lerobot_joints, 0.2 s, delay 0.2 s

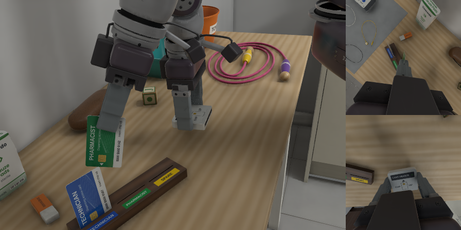R joints 14 12 47 104 2 18 23, 346 -259 57, -2 2 -100, -63 -78 0, 70. L joints -44 44 13 73 -31 33 53, 515 -159 145, 44 -3 -90, -23 -97 -7, 0. Torso joints 802. Camera 562 265 392, -28 -81 -51, -93 37 -8
{"right_j1.pos": 14.1, "right_j2.pos": 12.1, "right_j3.pos": 47.4, "right_j4.pos": 104.1, "right_j5.pos": 2.1, "right_j6.pos": 17.6, "right_j7.pos": 22.9, "right_grip.pos": 74, "left_j1.pos": -43.6, "left_j2.pos": 44.1, "left_j3.pos": 13.2, "left_j4.pos": 73.1, "left_j5.pos": -30.8, "left_j6.pos": 32.7, "left_j7.pos": 53.3, "left_grip.pos": 0, "t1.pos": 802.2}

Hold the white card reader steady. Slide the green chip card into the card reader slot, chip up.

{"right_j1.pos": 13.7, "right_j2.pos": 11.3, "right_j3.pos": 44.1, "right_j4.pos": 103.3, "right_j5.pos": 3.5, "right_j6.pos": 23.4, "right_j7.pos": 31.0, "right_grip.pos": 63, "left_j1.pos": -40.1, "left_j2.pos": 34.6, "left_j3.pos": 19.6, "left_j4.pos": 81.4, "left_j5.pos": -49.0, "left_j6.pos": 11.0, "left_j7.pos": 42.5, "left_grip.pos": 0, "t1.pos": 802.2}
